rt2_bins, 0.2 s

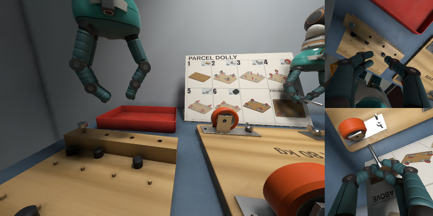R 592 -391 101, -14 10 -99, 35 94 5, 0, tips 0 -11 145, 12 16 146, -12 -3 142. L 371 114 138, 1 0 -100, 47 -88 0, 24, tips 0 21 146, 12 -20 146, -12 -20 146. Base. Camera 191 12 158, 96 12 -25, 13 -99 0

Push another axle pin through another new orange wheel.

0 118 114 107 115 144 119 255 128 128 128 128 128 128 128 128 128 128 128 128 128 128 128 206 128 128 128 128 128 128 128 128 128 128 128 128
